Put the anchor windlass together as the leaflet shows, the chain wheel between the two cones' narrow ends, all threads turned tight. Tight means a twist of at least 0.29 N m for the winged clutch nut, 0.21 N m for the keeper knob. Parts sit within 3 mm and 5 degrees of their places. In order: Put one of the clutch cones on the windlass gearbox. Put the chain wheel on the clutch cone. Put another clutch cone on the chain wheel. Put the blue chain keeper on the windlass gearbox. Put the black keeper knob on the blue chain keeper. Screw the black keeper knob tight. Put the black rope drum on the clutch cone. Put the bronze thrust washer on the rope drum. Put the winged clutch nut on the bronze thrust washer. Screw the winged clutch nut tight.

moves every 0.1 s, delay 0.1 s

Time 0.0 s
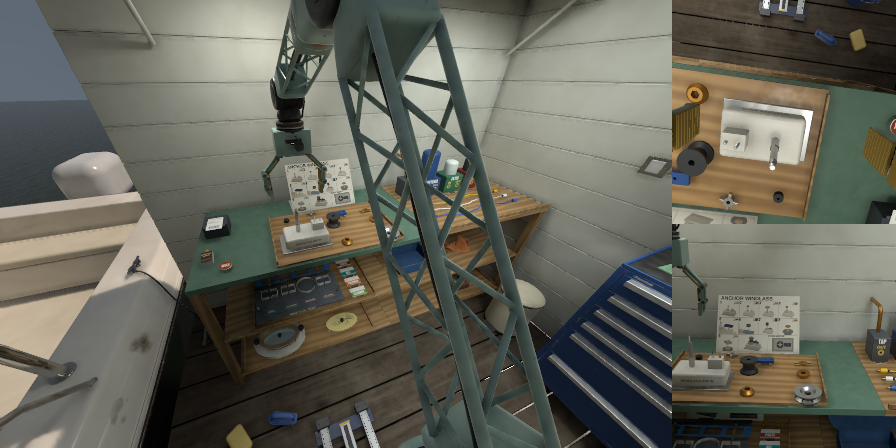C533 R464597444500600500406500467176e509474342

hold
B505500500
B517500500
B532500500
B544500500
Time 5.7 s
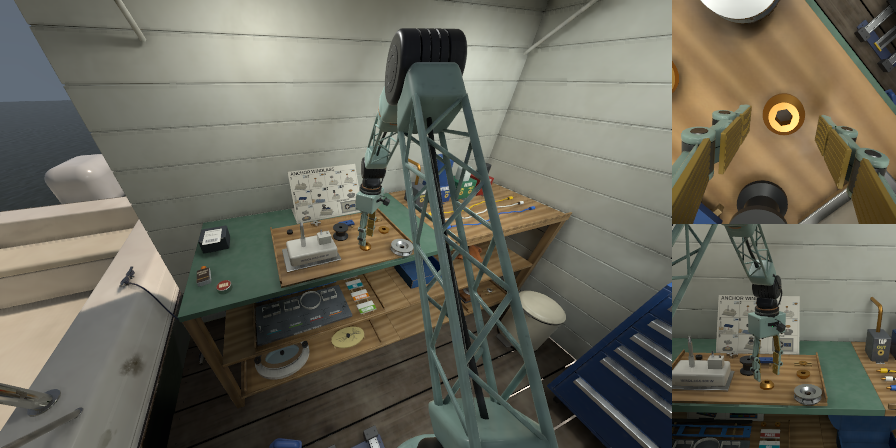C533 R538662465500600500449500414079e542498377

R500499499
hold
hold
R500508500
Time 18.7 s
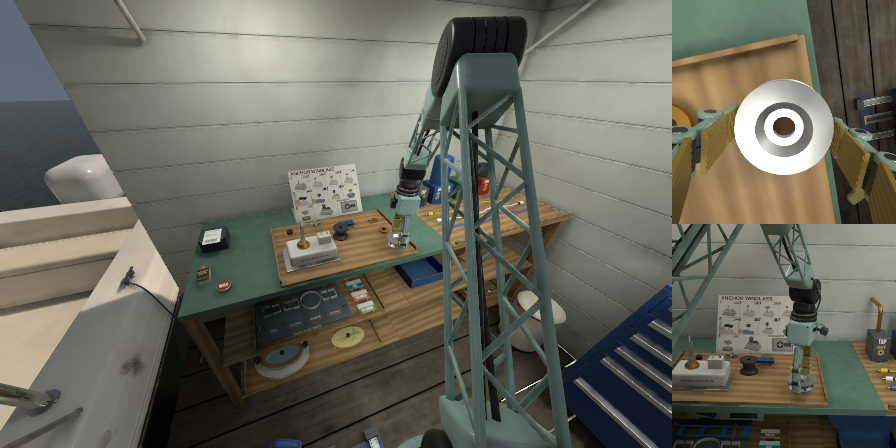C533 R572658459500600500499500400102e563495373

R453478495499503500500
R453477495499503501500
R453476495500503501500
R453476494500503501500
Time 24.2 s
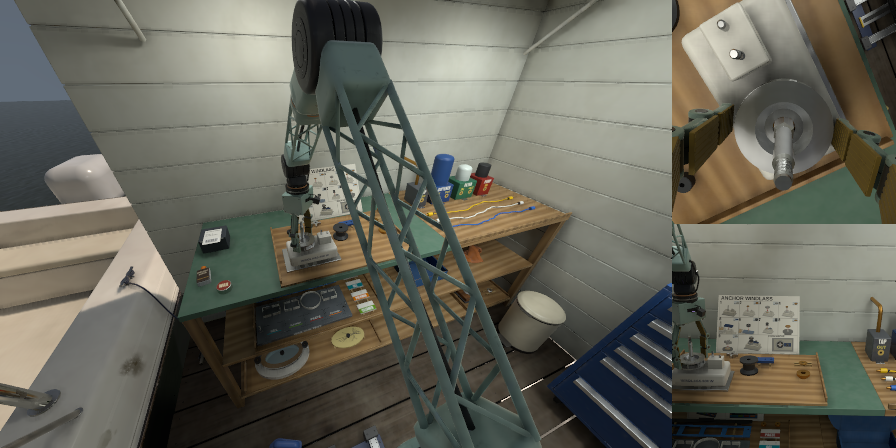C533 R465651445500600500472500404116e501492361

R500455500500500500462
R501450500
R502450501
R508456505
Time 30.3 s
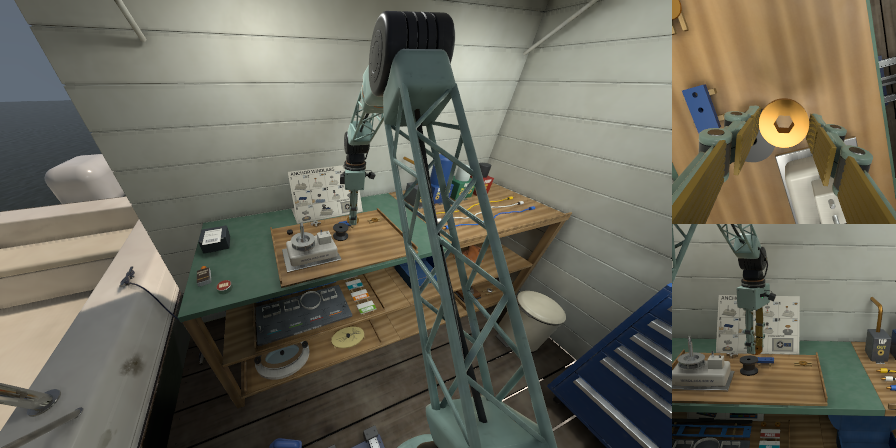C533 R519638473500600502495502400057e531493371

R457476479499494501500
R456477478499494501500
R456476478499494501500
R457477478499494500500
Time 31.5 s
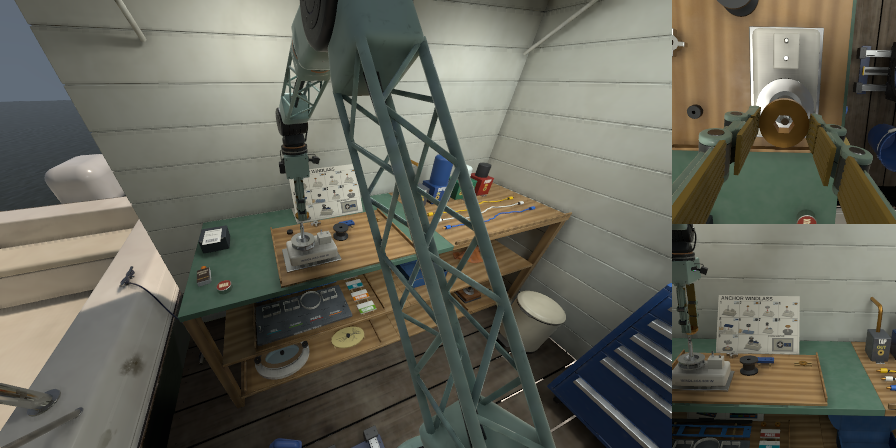C533 R465616446501600501522501402057e506479348

hold
hold
R500506501
R500514501
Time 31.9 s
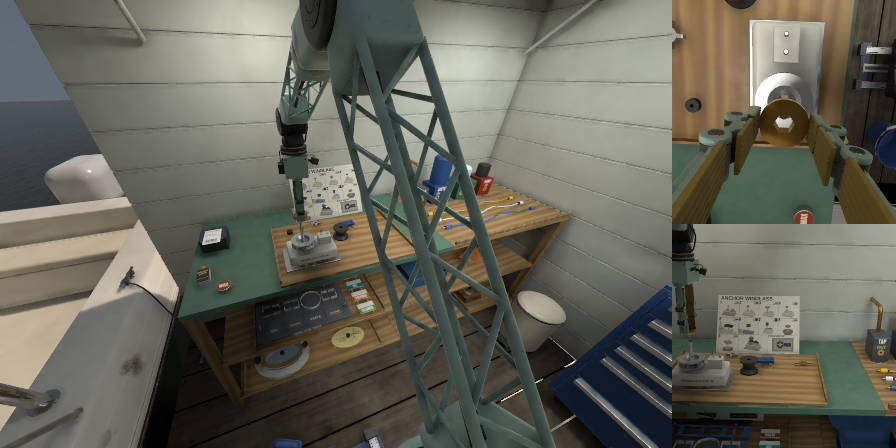C533 R464616445500600500523500403057e507479348

R500521501
R501524500
R500530500
R500534499
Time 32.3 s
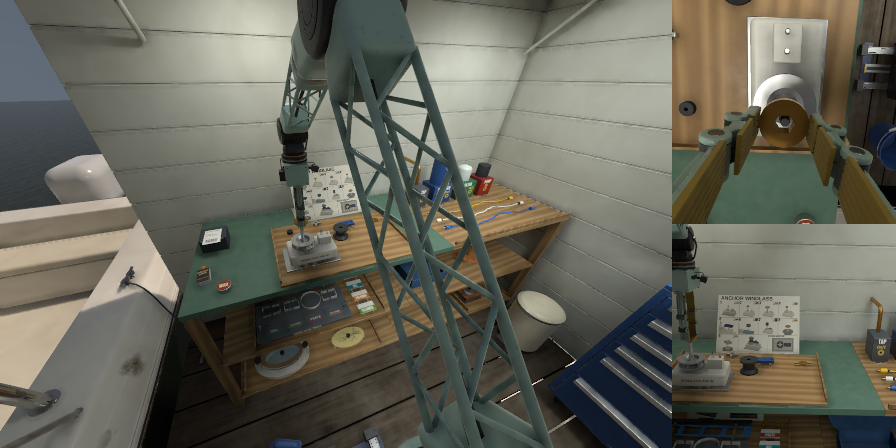C533 R464624446500600500523500403057e505482351

R500532500
R500525500
R500517500
R500514499
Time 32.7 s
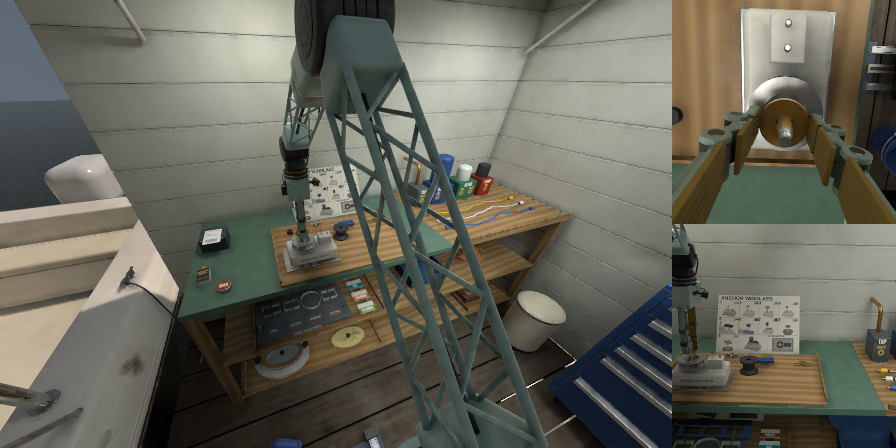C533 R464638446500600500523500403057e503487356

R500511499
R500510500
hold
hold
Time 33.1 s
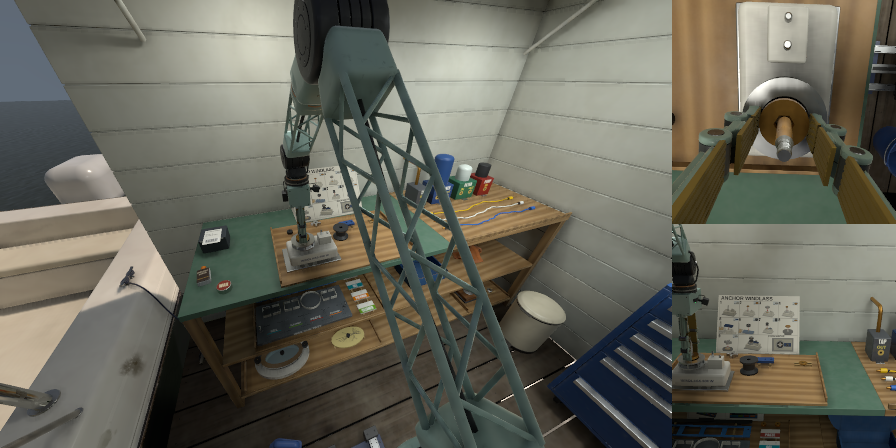C533 R464644446500600500523500403057e502489359

R500499500
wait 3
R501499499
hold
R500500500500500500513
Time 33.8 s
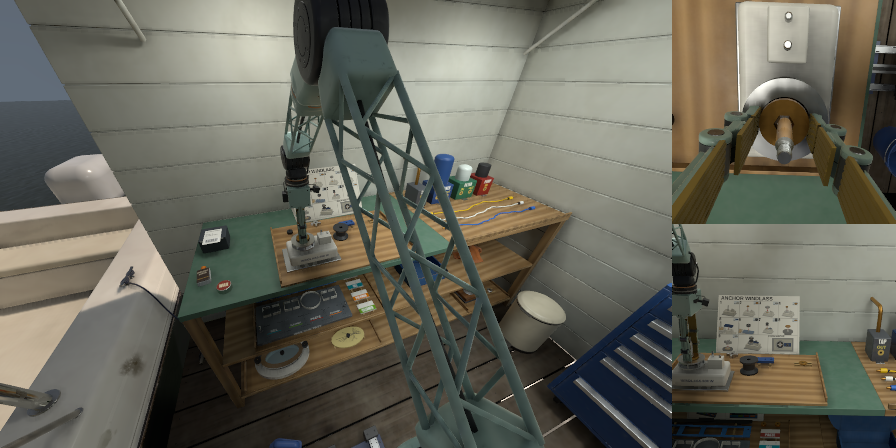C533 R465644445500600500523500403057e502489359

hold
R500500500
hold
hold
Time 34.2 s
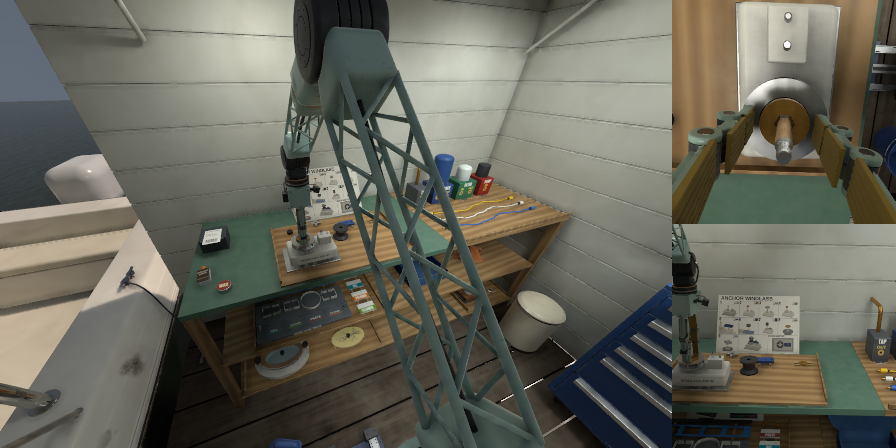C533 R465644446500600500523500403070e502489359

hold
R500488500
R500475500500500500488
R500461499
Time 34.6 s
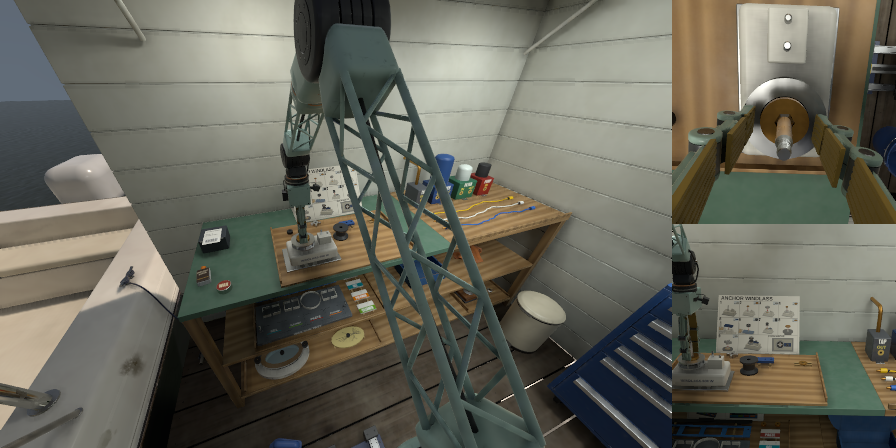C533 R465641445500600500523500403070e503488358

R500454501499499500500
R503453504499498500500
R508459509
R514476518500498499500
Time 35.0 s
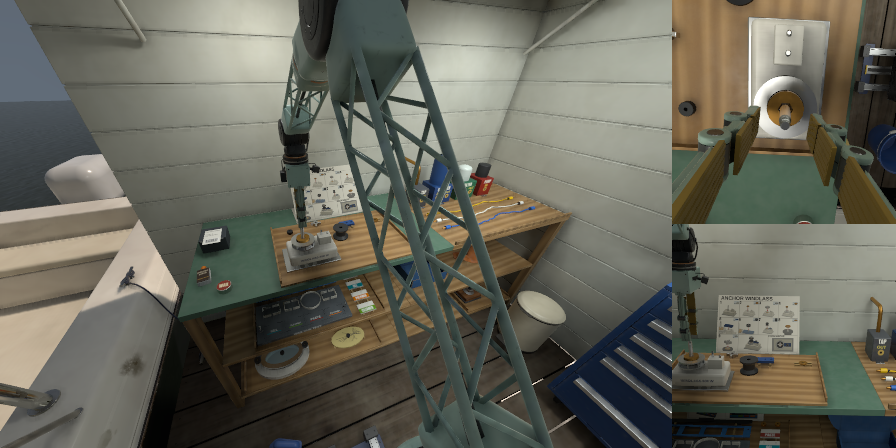C533 R465622447499600501525501403058e506481351

R521492526
R527508534499499500500
R531516538499499500500
R531522539500498500500
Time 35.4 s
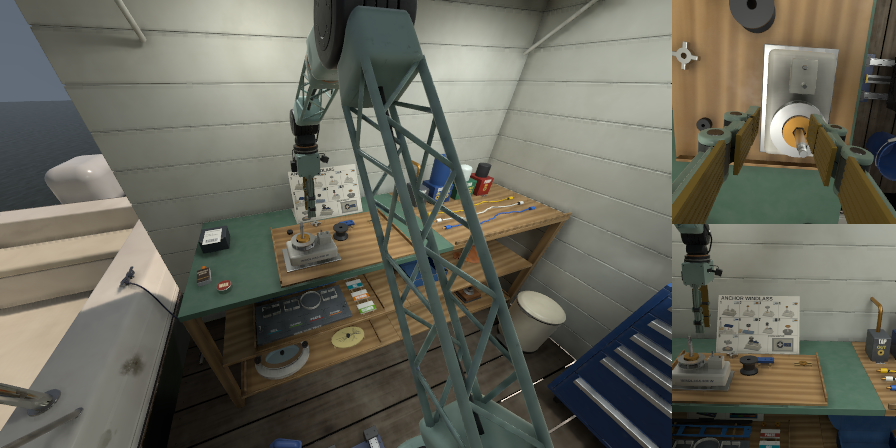C533 R475619459500600500527500404058e510484356

R530524538501498500500
R531524538
R530525538502498499500
R530525538
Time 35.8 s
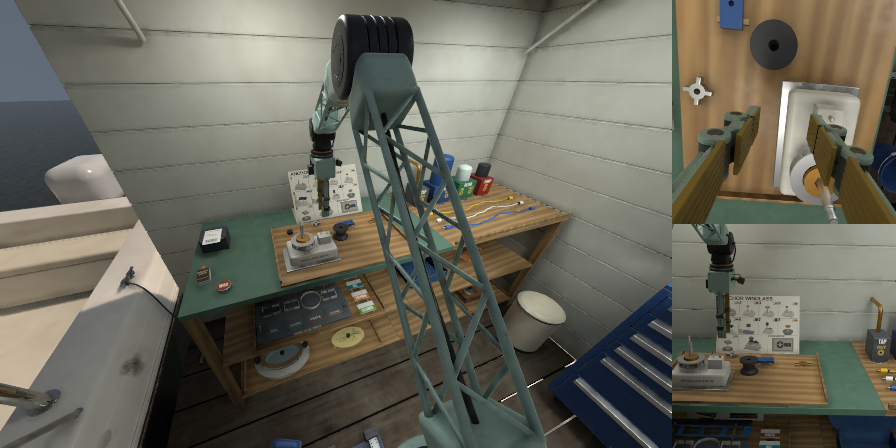C533 R488629475499600498529499404058e516495370

R531525538502498500500
R531525538
R530525537502499500500
R529526538502498499500
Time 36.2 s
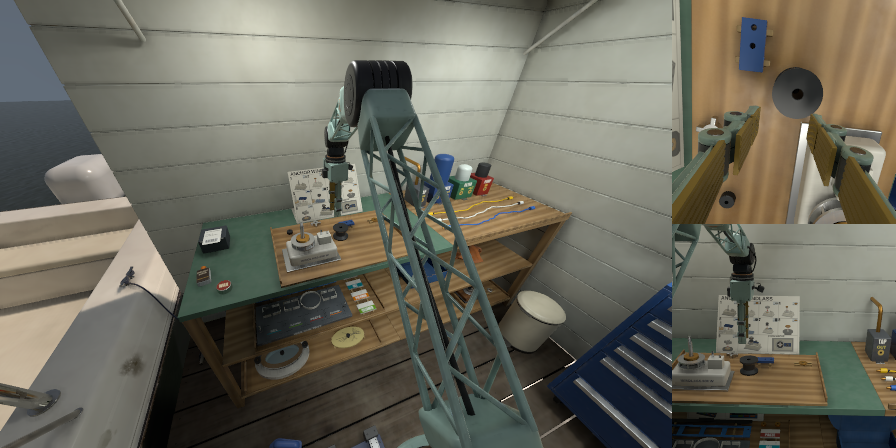C533 R502639491499600498532499405058e522509383

R529528537502498499500
R526533532
R521536526502498500500
R512533516
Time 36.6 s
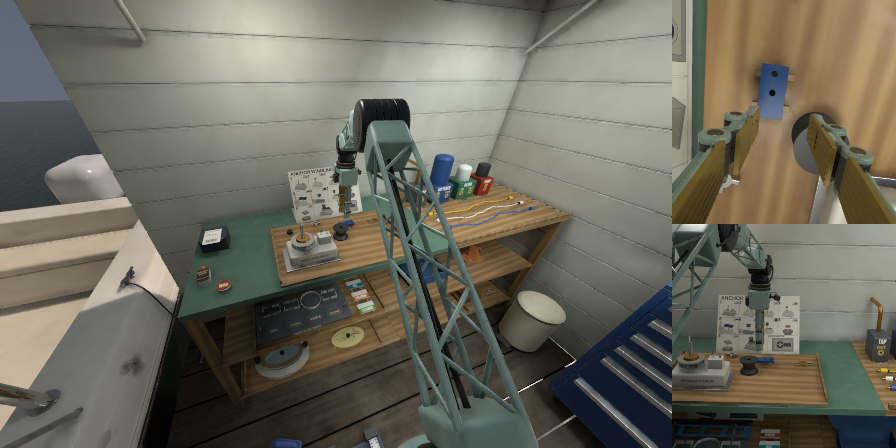C533 R513651506499600498534498406058e528527396

R505525507503499499500
R501512502503499499500
hold
hold
